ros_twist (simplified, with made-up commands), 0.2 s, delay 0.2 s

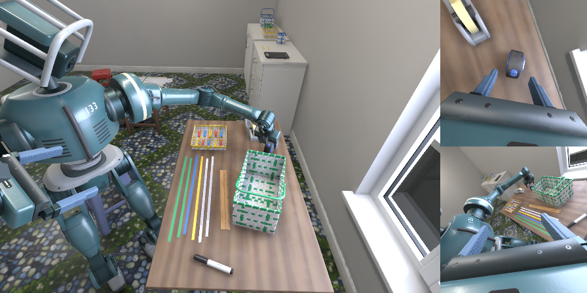R 383 -68 440, -27 89 -36, 92 13 -38, 110. L 350 705 80, -11 43 -90, 97 23 -1, 66. Camera 821 -81 770, -56 54 -63, 69 72 1

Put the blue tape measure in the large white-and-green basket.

right_twist: {linear: {x: 0.000, y: 0.000, z: 0.000}, angular: {x: 0.00, y: 0.00, z: 0.00}}
right_gripper: {position: 0.110}
left_twist: {linear: {x: -0.010, y: 0.045, z: -0.109}, angular: {x: -0.01, y: 0.00, z: 0.00}}
left_gripper: {position: 0.026}
